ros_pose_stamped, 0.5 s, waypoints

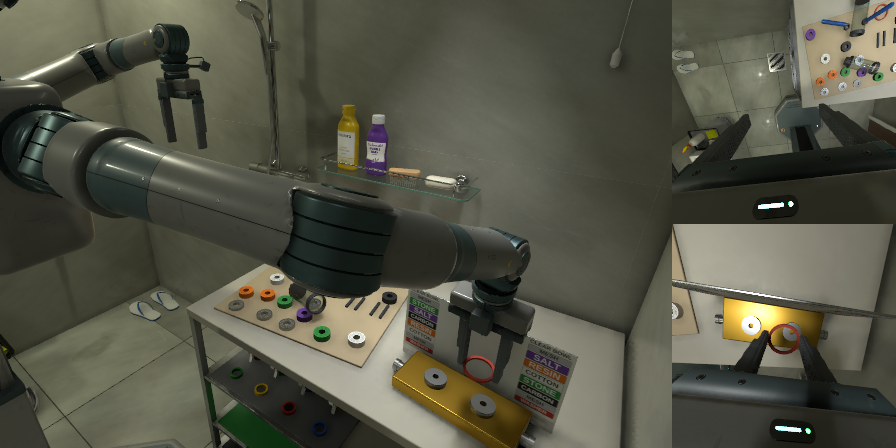R 457 -771 135, 13 0 -99, -11 -99 -1, 57. L 490 103 446, 0 0 -100, 0 -100 0, 128. Base. Camera -158 -860 678, 75 52 -41, 57 -82 1
right_pose: {position: {x: 0.4570, y: -0.7706, z: 0.1346}, orientation: {x: -0.996, y: 0.056, z: -0.064, w: 0.004}}
right_gripper: {position: 0.0571}
left_pose: {position: {x: 0.4898, y: 0.1026, z: 0.4456}, orientation: {x: -1.000, y: 0.000, z: 0.000, w: 0.001}}
left_gripper: {position: 0.1280}
base: {forward: 0.0000, left: 0.0000, turn_left: 0.000}

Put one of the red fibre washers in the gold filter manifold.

right_pose: {position: {x: 0.4545, y: -0.7963, z: 0.0692}, orientation: {x: -0.996, y: 0.056, z: -0.070, w: -0.002}}
right_gripper: {position: 0.0513}
left_pose: {position: {x: 0.4903, y: 0.1025, z: 0.4453}, orientation: {x: -1.000, y: 0.000, z: 0.000, w: 0.001}}
base: {forward: 0.0001, left: 0.0000, turn_left: 0.000}
